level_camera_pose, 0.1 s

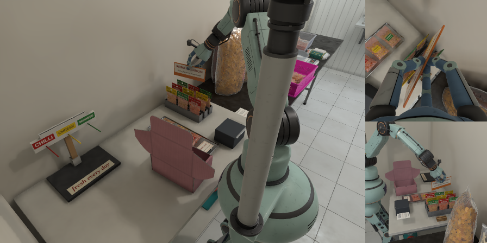R 45 559 1161, -57 81 16, 38 8 92, 1, tips 0 -11 146, 6 4 145, -6 4 146. Base. Camera 837, 1 62 78, 100 -1 0
R511640540443581516538508592001t500500500i500500500m500500500 B500500500

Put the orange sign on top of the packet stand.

R502635532442580511528507596000t500510495i489493493m512492492
